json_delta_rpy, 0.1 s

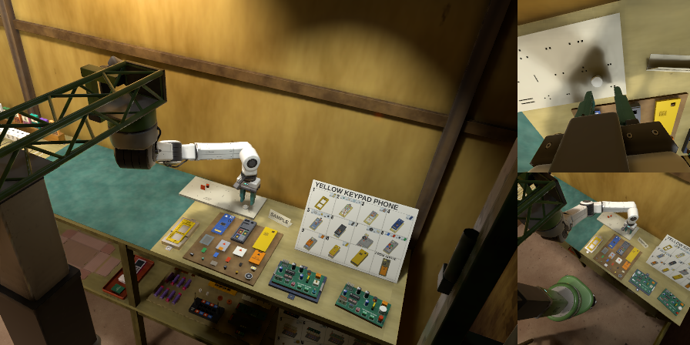R 823 -163 921, 1 0 -100, 4 -100 0, 38. Base. Camera -507 -770 2084, 76 32 -57, 43 -90 7

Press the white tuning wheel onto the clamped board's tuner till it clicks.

{"arm": {"position": {"x": 2.1, "y": 2.5, "z": -8.1}}}
